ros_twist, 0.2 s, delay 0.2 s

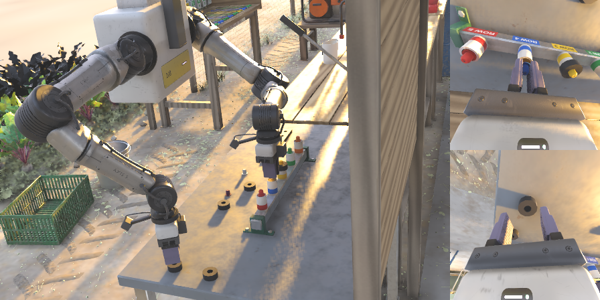R 247 -507 55, 0 0 -100, -45 89 0, 52. L 423 -163 120, 0 0 -100, 5 100 0, 12. Camera 855 -1531 837, -35 85 -40, 94 33 -12

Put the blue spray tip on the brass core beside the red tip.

right_twist: {linear: {x: 0.000, y: 0.000, z: 0.000}, angular: {x: 0.00, y: 0.00, z: 0.00}}
right_gripper: {position: 0.052}
left_twist: {linear: {x: 0.002, y: 0.003, z: -0.004}, angular: {x: 0.00, y: 0.00, z: 0.00}}
left_gripper: {position: 0.024}
